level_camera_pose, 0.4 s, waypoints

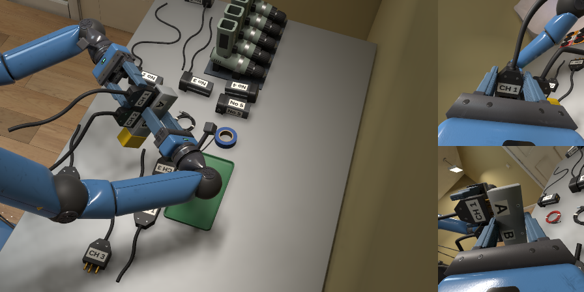R -65 1095 891, -55 0 84, 64 65 42, 56. L -121 1013 890, 54 1 -84, -55 76 -35, 54. Camera 1273, 6 80 59, 100 -8 0
R484774473445500584564565542056 L470753472554501416445576465054

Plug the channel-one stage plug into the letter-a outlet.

R484773473445499584563565542046 L466750470554501416445576465045
